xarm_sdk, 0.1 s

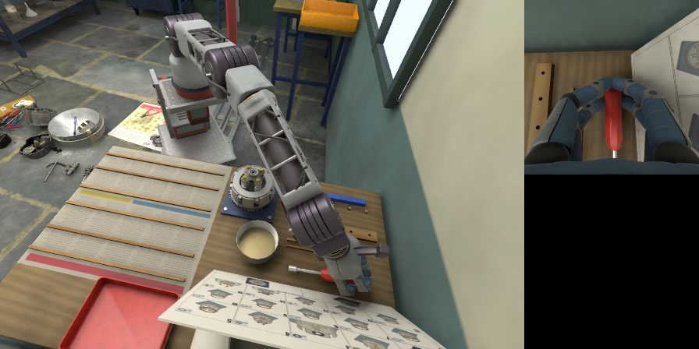R 1163 135 43, 34 46 -82, 81 -59 0, 0, tips 19 -6 146, 18 7 146, -18 22 147, -18 -17 146. Camera 1223 -175 626, -56 31 -77, 43 90 5
arm.set_servo_cartesian([1162.6, 134.6, 42.7, 179.7, -35.1, 54.0])
arm.set_gripper_position(0)
arm.move_thumb(18.6, -5.9, 145.7)
arm.move_index(18.4, 7.1, 146.0)
arm.move_middle(-18.4, 22.5, 146.9)
arm.move_ring(-18.4, -17.5, 146.2)

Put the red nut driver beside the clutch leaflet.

arm.set_servo_cartesian([1158.4, 128.8, 31.2, 179.7, -35.2, 54.0])
arm.set_gripper_position(1)
arm.move_thumb(18.7, -3.4, 144.5)
arm.move_index(18.4, 3.3, 144.1)
arm.move_middle(-18.4, 16.9, 145.3)
arm.move_ring(-18.4, -12.2, 145.1)
